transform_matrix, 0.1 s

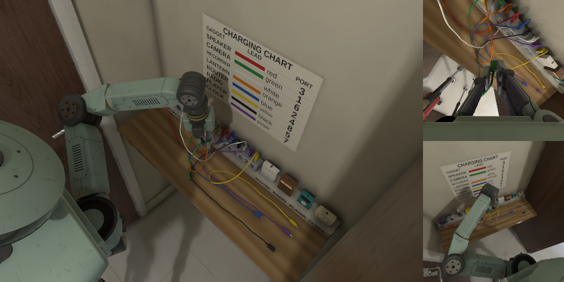R 632 35 202, 16 0 -99, 67 -74 11, 12. Base. Camera 232 -410 960, 43 44 -79, 73 -69 1
matrix: 0.726 0.667 0.164 0.632 0.677 -0.736 -0.002 0.035 0.120 0.112 -0.986 0.202; gripper: 0.012
base: 0.000 0.000 0.000

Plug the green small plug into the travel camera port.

matrix: 0.646 0.746 0.161 0.633 0.756 -0.655 0.002 0.094 0.107 0.121 -0.987 0.202; gripper: 0.003
